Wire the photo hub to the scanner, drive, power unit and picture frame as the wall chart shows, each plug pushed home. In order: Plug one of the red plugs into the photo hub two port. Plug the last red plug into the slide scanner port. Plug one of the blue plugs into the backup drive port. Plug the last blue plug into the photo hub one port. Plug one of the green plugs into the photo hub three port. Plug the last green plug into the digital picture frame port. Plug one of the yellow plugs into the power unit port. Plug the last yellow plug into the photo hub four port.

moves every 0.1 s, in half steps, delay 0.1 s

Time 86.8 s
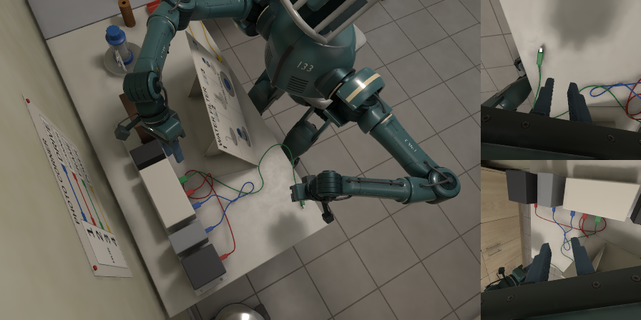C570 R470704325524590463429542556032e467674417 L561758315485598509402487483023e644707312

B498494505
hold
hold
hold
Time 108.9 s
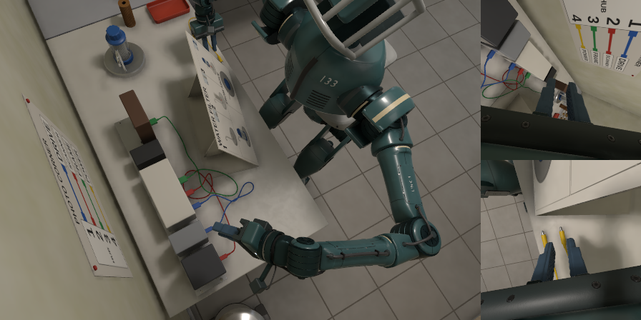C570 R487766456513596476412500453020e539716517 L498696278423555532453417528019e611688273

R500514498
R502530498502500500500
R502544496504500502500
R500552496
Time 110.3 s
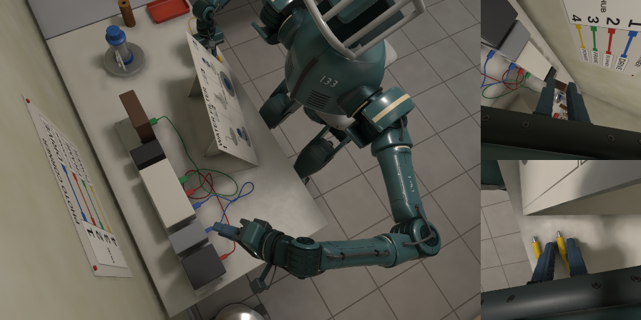C570 R488780455512597478412500453020e535713517 L498696278423555532453417529019e611688273

R498506500
R500506500
R500508500
R500508500
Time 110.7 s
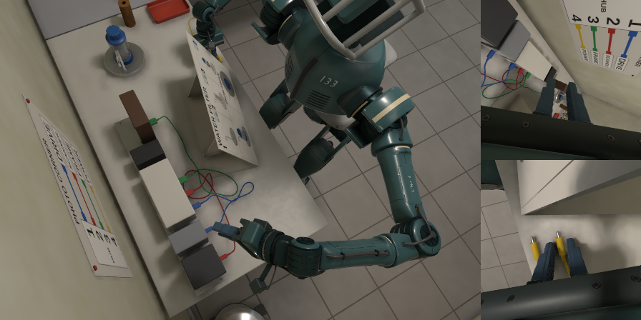C570 R488782455512597478412500453020e535713517 L498696278423555532453417529019e611688273

R500506500
R500506500
R500500500
hold
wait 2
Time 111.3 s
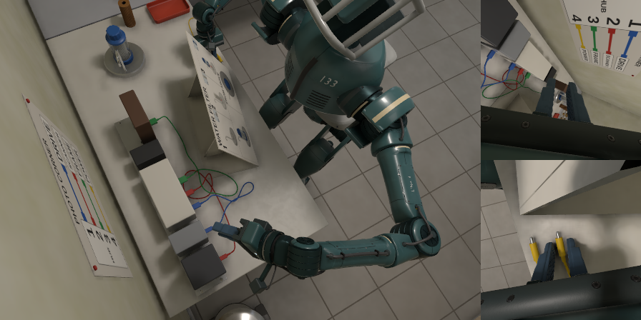C570 R488783455512597478412500453020e534713517 L498696278423555532453417528019e611689273

hold
hold
hold
R500500500500500500480
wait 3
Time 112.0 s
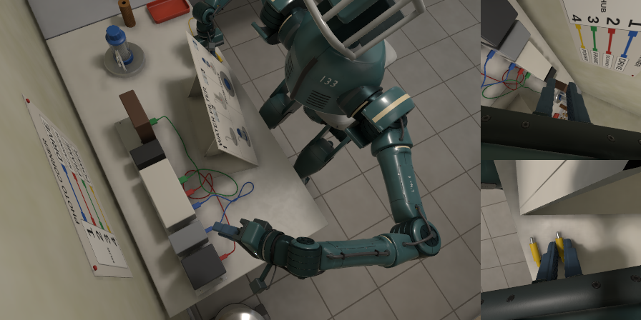C570 R488783455512597478412500453010e535713517 L498696278423555532453417529019e611688273

hold
hold
R496490502500498500500
R490480503500492502500
R470470505499476506500
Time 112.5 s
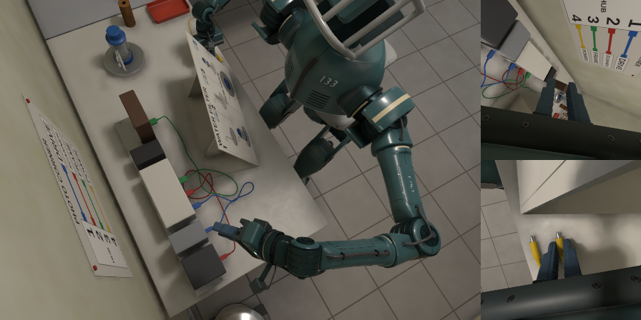C570 R487781455512597478413500451010e535713518 L498696278423555532453417529019e611688273

R450464506497458510500e464494498
R436464501498442514500e445494494
R433468495498434516500e439490493
R437472491496432517500e438486489
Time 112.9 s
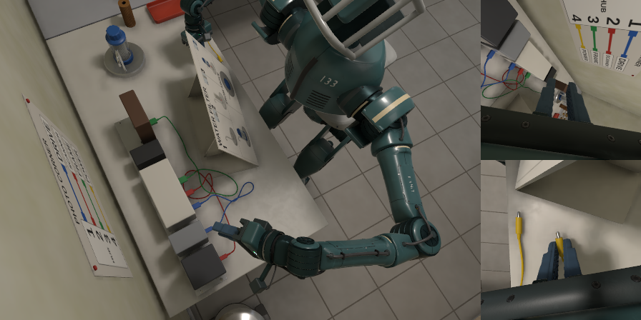C570 R476774456511597481436492424010e527711517 L498696278423555532453417529019e611688273

R440474487496430517500e442484488
R446476482496430515500e444486486
R449476479498430514500
R455478477498430514500
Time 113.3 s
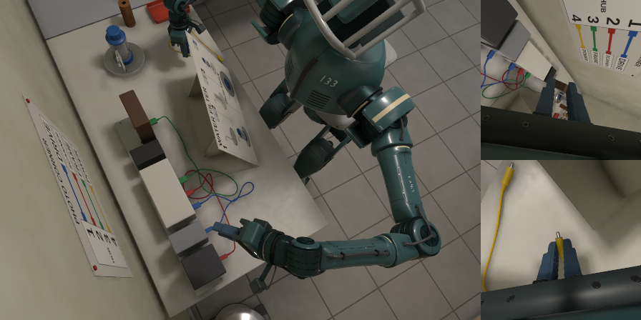C570 R463768453510598483484485402010e513708514 L498696278423555532453417529019e611688273

R459478474498430514500
R462478470496430515500
R466480468498430514500
R468482463497430512500
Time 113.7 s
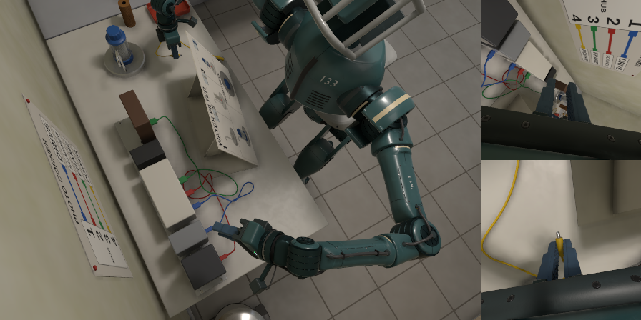C570 R454764446508599486538484409010e502702510 L498696278423555532453417529019e611688273

R472482461497430512500
R475482460497430512500
R477482458499430512500
R481482456499430510500
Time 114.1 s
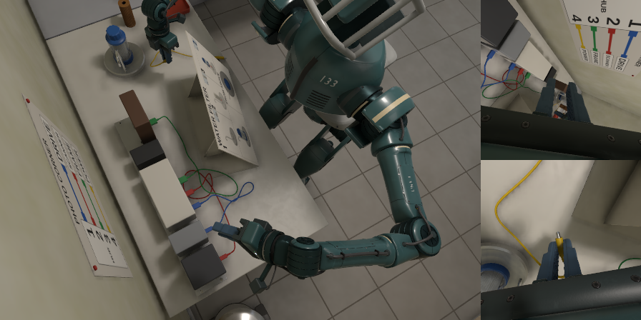C570 R448760438506599488581488442010e492697504 L498696278423555532453417529019e611688273

R483484454499430510500
R487484451499430510500
R490484447499430510500e463472460 Le498500500
R494486444499430510500e465468458
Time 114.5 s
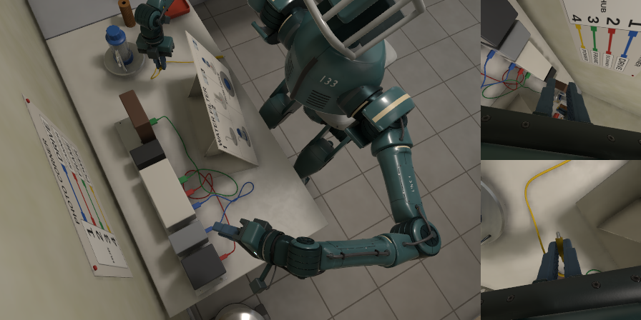C570 R445756427505599491600495492010e483693496 L498696278423555532453417529019e611688273

R494486444499430510500
R498488442501428508500
R501488437501428508500
R507488435501430508500
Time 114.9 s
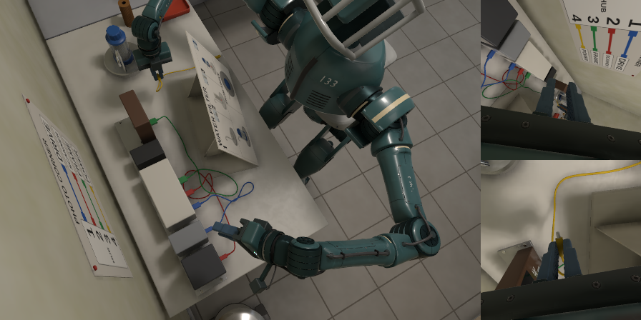C570 R444753414503600493589501546010e476687487 L498696278423555532453417529019e611689273

R509490435501430508500
R510494430501430506500
R514496428503430506500e472482433
R520496423503430508500e476480430
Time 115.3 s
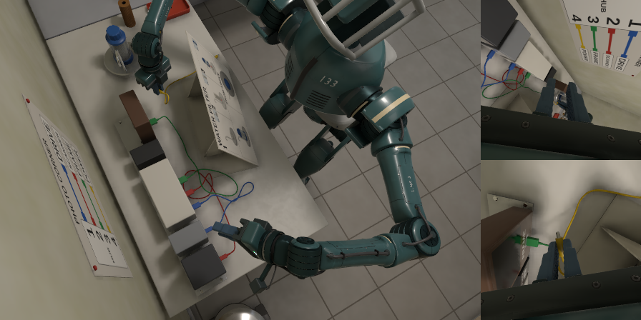C570 R446752399501600495553504585010e469683474 L498696278423555532453417529019e611689273

R521500421501428508500e480484428
R525506419503428506500
R527510417503432506500
R527516417501438508500
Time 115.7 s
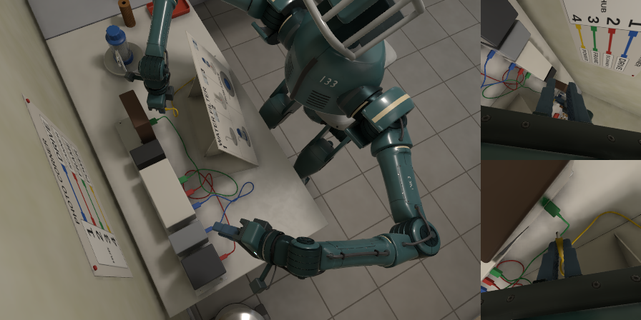C570 R451752381498600497501503600010e464680458 L498696278423555532453417529019e611689273

R527526420501442510500
R524540429499450512500
R519552438496460517500
R509554457494474519500
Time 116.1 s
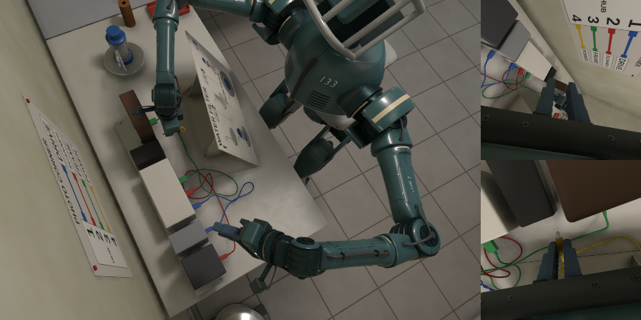C570 R457759365491600496460501592010e462682441 L498696278423555532453417529019e611689273

R501550474492486519500e499514476
R497544488492494515500e499512490
R497536494493498509500e499514492
R498524498496500504500
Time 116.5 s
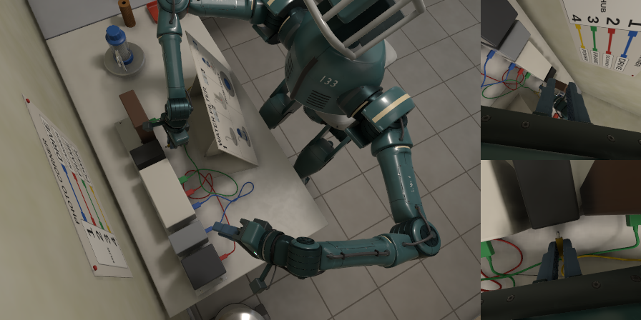C570 R457770359480597489451500587010e462685434 L498696278423555532453417528019e611689273

R500512498498500502500
R500506500
hold
hold
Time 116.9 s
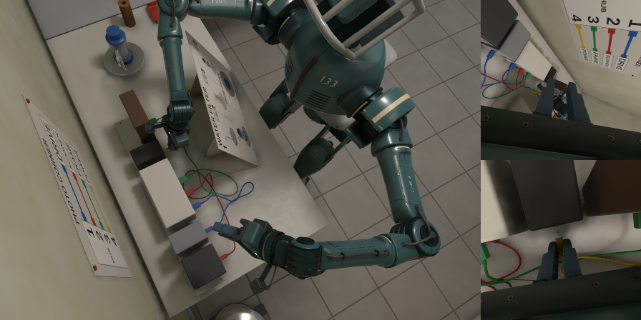C570 R457773359479597488451500587010e462687434 L498696278423555532453417528019e611689273

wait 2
R496498500500500502500
R492496501
R490496501
R490498499
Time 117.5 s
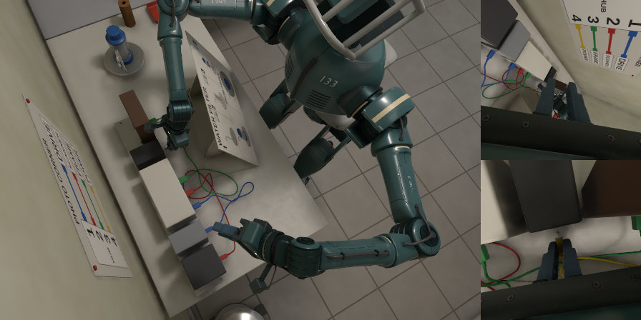C570 R456772359478597488451500587010e462687434 L498696278423555532453417528019e611689273

R492500497
R491500495
R491500495
R489498493
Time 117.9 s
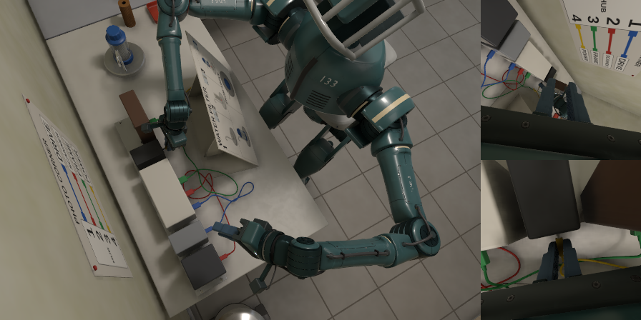C570 R455772359478597488450500587010e462687434 L498696278423555532453417529019e611689273

R485498494
R483498492
R481498490
R481498490
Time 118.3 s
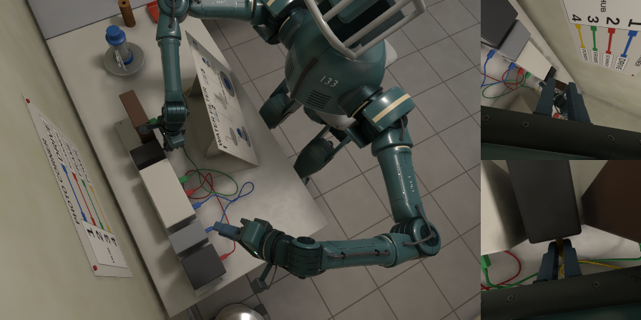C570 R454772358479597489450500587010e462687433 L498696278423555532453417529019e611689273

R485498494
R496498498
R500498500
R502498502
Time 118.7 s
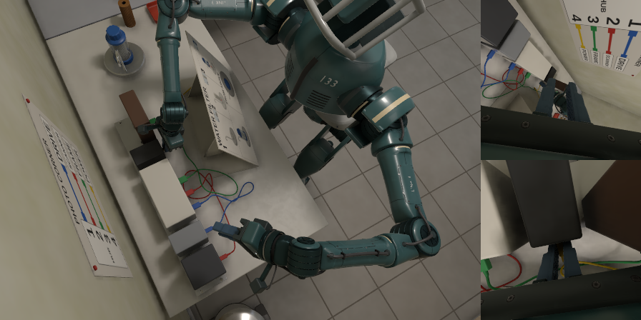C570 R453772358479597488450500587010e462688433 L498696278423555532453417529019e611689273

hold
hold
R502498502500500500510
R502498502500500500509
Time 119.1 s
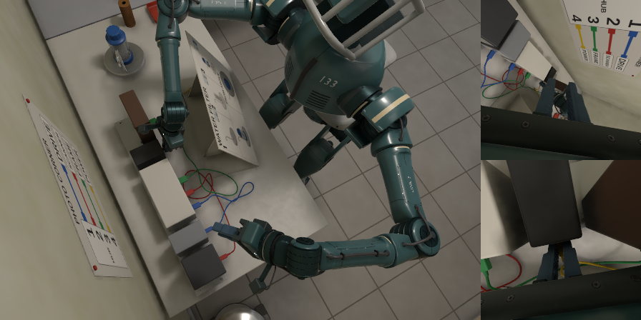C570 R453772358478597488451500587010e462688433 L497696278423555532453417528019e611689273

hold
hold
R500498500
R500492500
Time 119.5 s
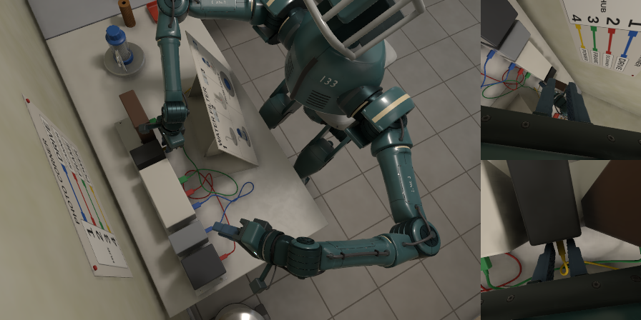C570 R453772358478597488451500587019e462687433 L498696278423555532453417529019e611689273

R500482500
R500466502500502500500
R503448512500506496500
R507436529501516490500
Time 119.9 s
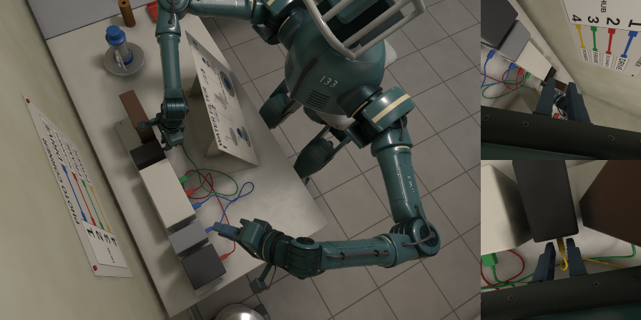C570 R453766358478597488452500588019e462685434 L498696278423555532453417528019e611689273

R504438550500524486500
R483448568499526488500e506474570
R465464584495526492500
R454476598493530495500
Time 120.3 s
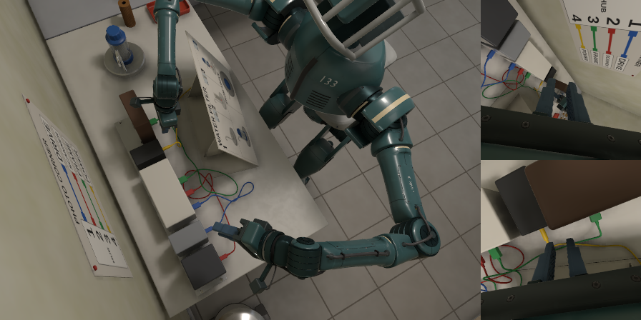C570 R451754371484598490468504595019e463679446 L498696278423555532453417528019e611689273

R452484608493538493500
R454490614493544493500
R461496617491548491500
R469500618491554489500
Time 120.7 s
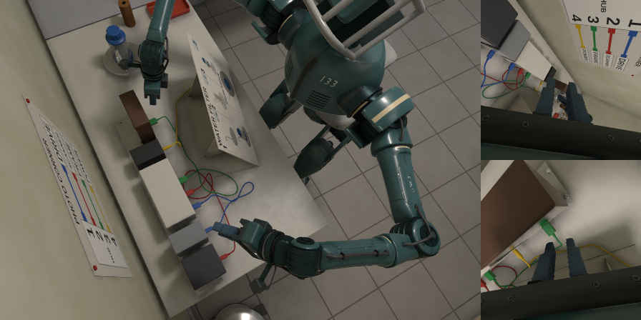C570 R441750395486598489498511599019e467682470 L498696278423555532453417528019e611689273

R477502619491560489500
R487506616491566487500
R500508613492568485500
R513510603492570485500
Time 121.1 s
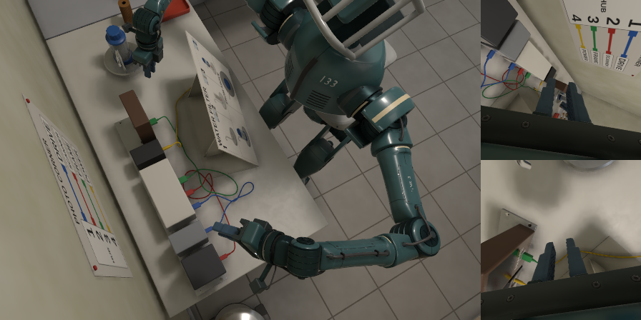C570 R437751421490599487545517588019e479690491 L498696278423555532453417528019e611689273

R524510594494570485500
R536512587494568483500
R547514577496568482500e570544547
R558516568496570482500
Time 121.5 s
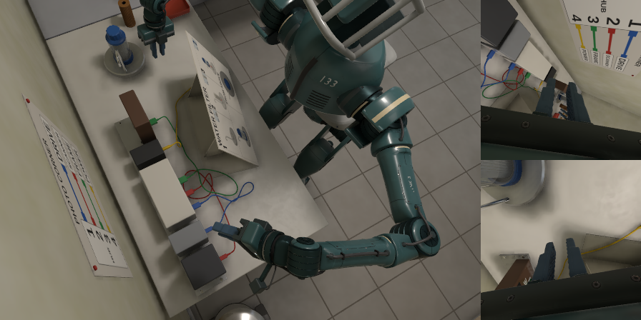C570 R443753441494599486585512552019e493698505 L498696278423555532453417528019e611689273

R571518559496570482500
R584520551500570480500e584540533
R595522542500568480500e589540526
R606524531500566482500e599538521
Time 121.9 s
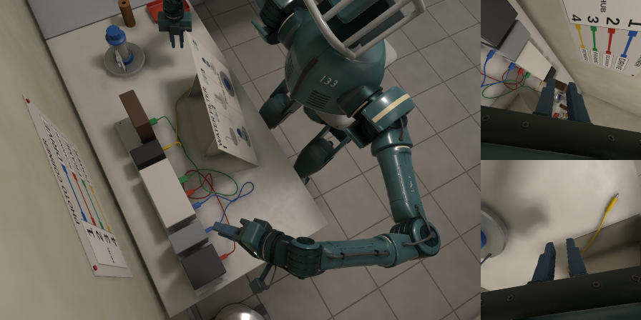C570 R460757454500599485600500500019e511708513 L498696278423555532453417528019e611689273

R609526518502560484500e596528515
R597526505502548486500e584514511
R576524500501534490500e565508503
R544520497501518494500e536504502
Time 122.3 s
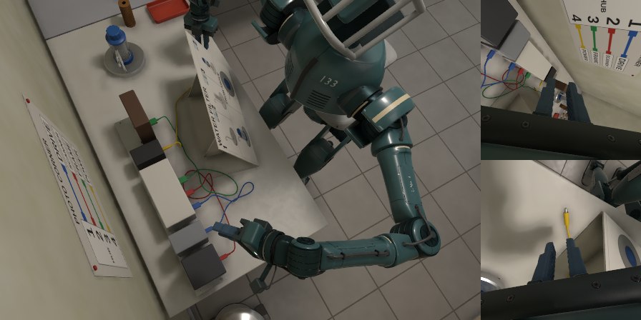C570 R482763457504599485591490460019e532714517 L498696278423555532453417528019e611689273

R518516496500508496500e512504499
R506508497500502498500
R500502500
hold
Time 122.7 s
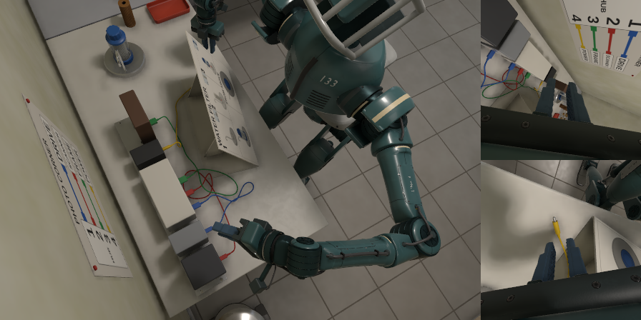C570 R486765457505599485588488454019e537715517 L498696278423555532453417529019e611689273

hold
R500516498
R500532496500502502500
R498550496501502506500e504502500
R496560496501502506500e494494501
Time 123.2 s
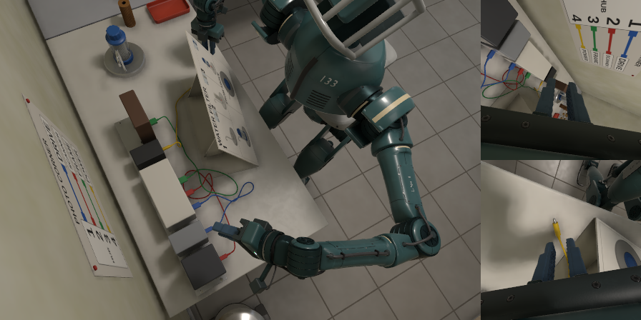C570 R486769456505599485588489454019e537715517 L498696278423555532453417528019e611689273

R498552496500502504500e484480504
R500538498
R500524498500500502500
R500512500
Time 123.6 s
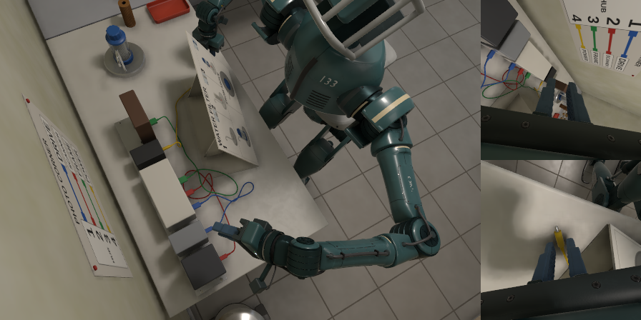C570 R486780455502599485588491453019e535712518 L498696278423555532453417528019e611689273

R500504500
hold
hold
R500502500
R500504500
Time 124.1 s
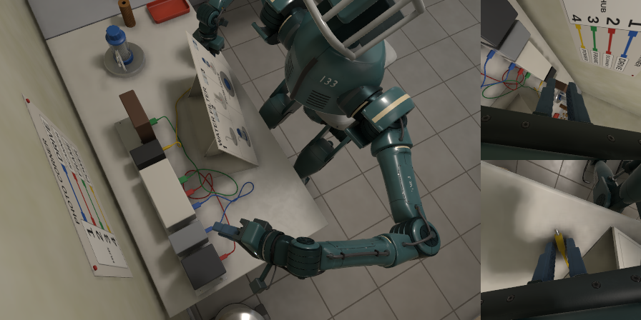C570 R486782455501599486588492453019e535712518 L498696278423555532453417529019e611689273

R500506500
R500506500
R500506500
R500500500
hold
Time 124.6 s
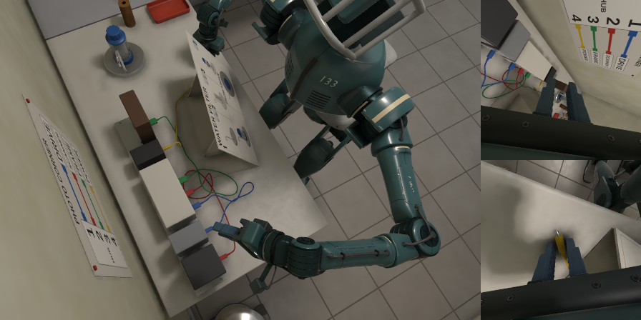C570 R486783455501599486588492453018e534712518 L498696278423555532453417528019e611689273

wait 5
R500500500500500500481
hold
hold
hold
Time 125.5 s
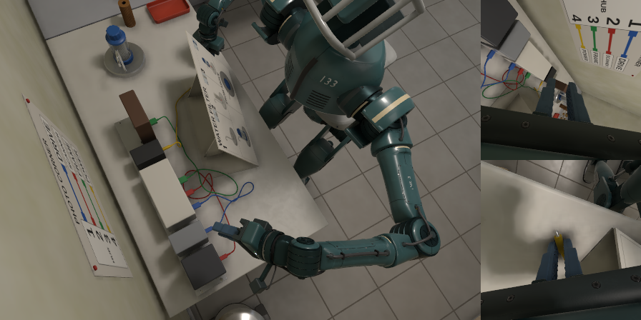C570 R485783456501599486588492453010e534712518 L498696278423555532453417528019e611689273

hold
hold
R498492500
R492484501500498500500
R468480504500490500500
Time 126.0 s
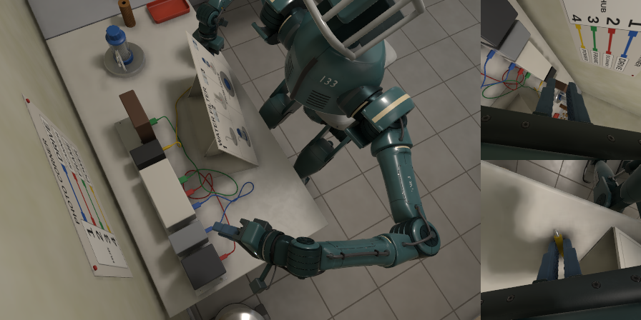C570 R485782456501599486588492453009e534712518 L498696278423555532453417529019e611689273

R440480505502478502500
R413482498502466504500e418490489
R396482487502456504500e393474480
R392476468502446504500e376456468
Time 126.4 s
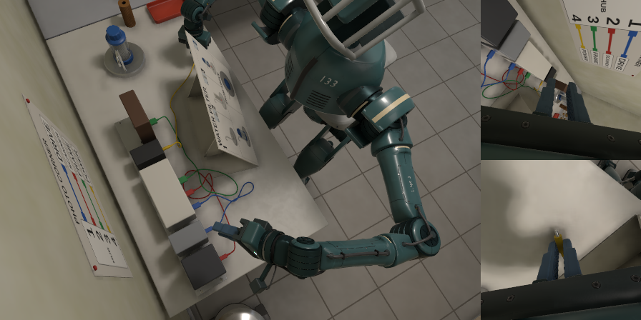C570 R470777455503599487596494472009e523710517 L498696278423555532453417529019e611689273

R400468449503440506500
R416458431501438506500
R434448417500438504500
R456442408500442504500
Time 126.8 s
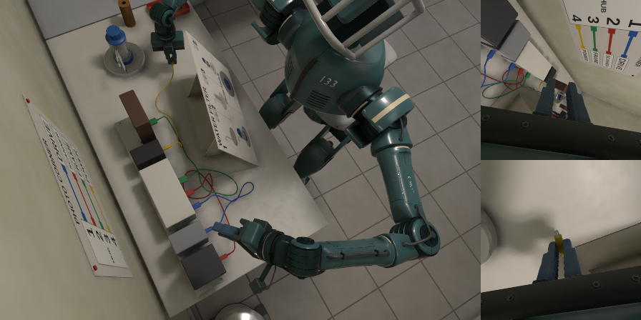C570 R450770443505599490598497517010e497700507 L498696278423555532453417529019e611689273

R471438403500448504500
R489436401500452502500
R503434401500456500500e446454430
R513438400500460500500
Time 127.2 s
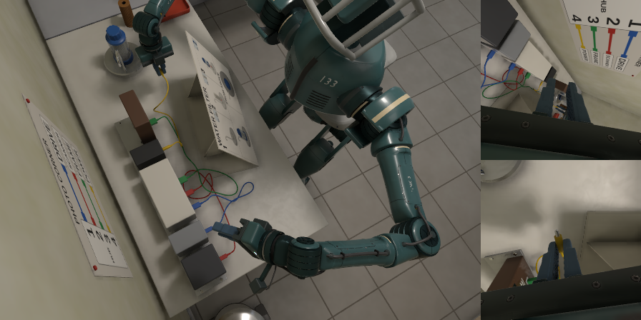C570 R445756421507600493584498554010e479691492 L498696278423555532453417529019e611689273

R521446397500462500500
R526466390500460500500
R528486386498456500500
R527502384498452500500e468476395
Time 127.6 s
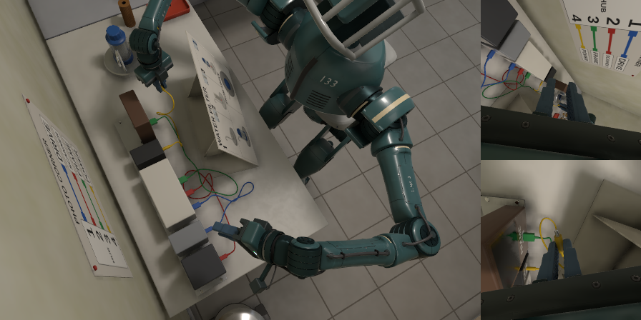C570 R450746398509600496563497577010e469682474 L498696278423555532453417529019e611689273

R530510386500448500500
R532518392500446500500
R533524398498444498500
R534530404498442498500
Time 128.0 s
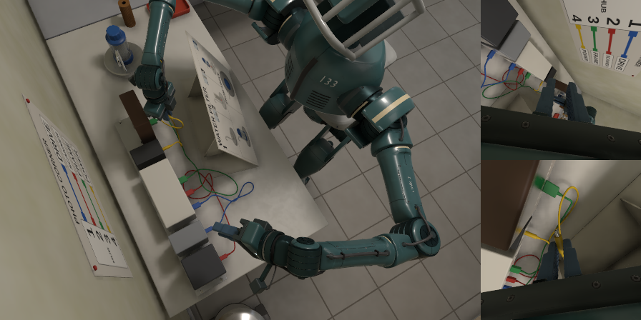C570 R457749373510599500528497596010e463679449 L498696278423555532453417529019e611689273

R534536410498440498500
R537548415498436498500
R536558422498434496500e514536408
R529564436498442498500e517538420
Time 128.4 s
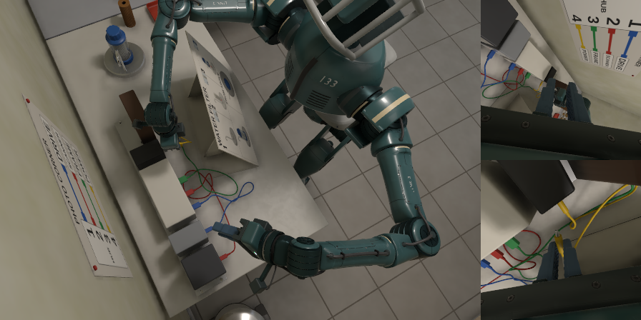C570 R465759353512599504480498598010e463685427 L498696278423555532453417529019e611689273

R519562452496454498500e516536444
R507548469496472500500e512528462
R498530482498488502500e508518479
R497518490
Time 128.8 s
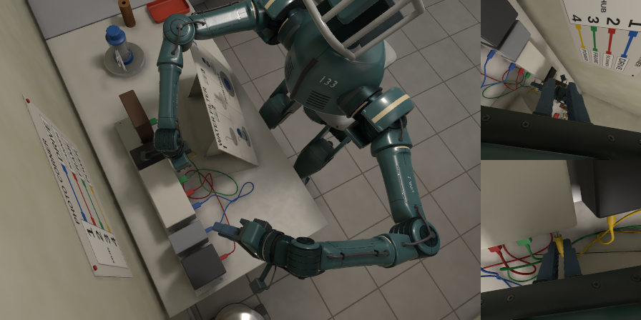C570 R468771344511599506452500588010e467692413 L498696278423555532453417529019e611689273

R499510494498498500500
hold
R498502500500500500500
hold
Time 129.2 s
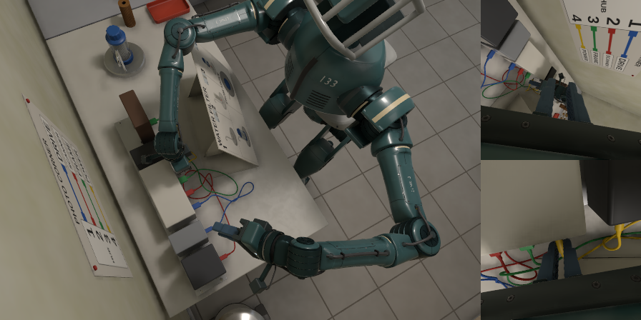C570 R468772343511599505451500587010e468694411 L498696278423555532453417528019e611689273

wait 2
R498498500
R496498500
R494498499
R492500497
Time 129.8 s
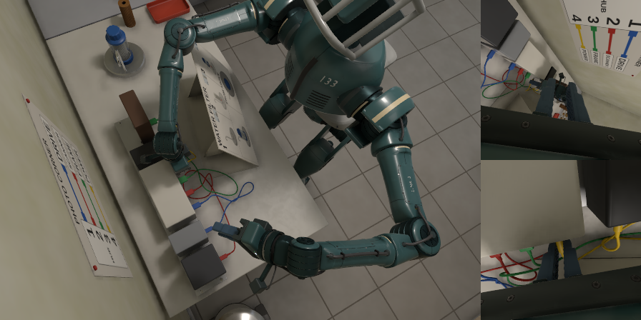C570 R467772343511599506451500587010e468694411 L498696278423555532453417528019e611689273

R492500497
R491500495
R491500495
R489500493500500502500
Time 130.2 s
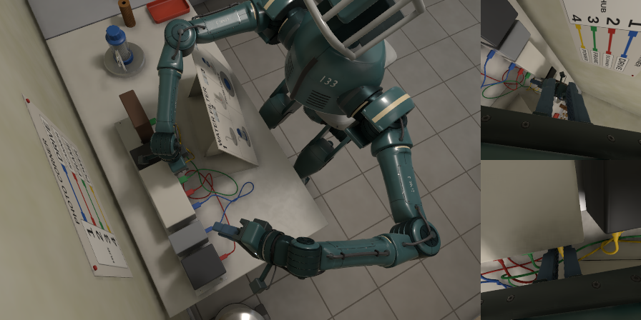C570 R466772342511599506451500587010e468695410 L498696278423555532453417529019e611689273

R487500493
R485500492
R483500490
R481500490
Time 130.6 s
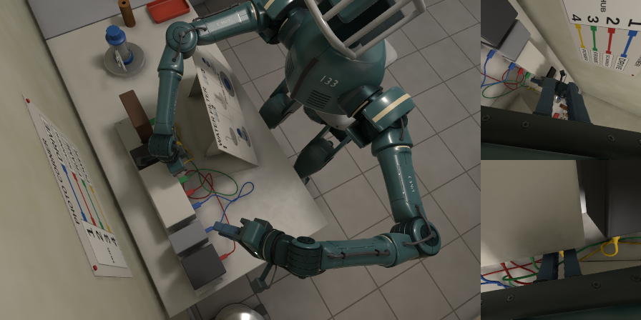C570 R465772341512599507451499587010e469695409 L498696278423555532453417529019e611689273

R485500492
R496500498
R500500500
R502500502
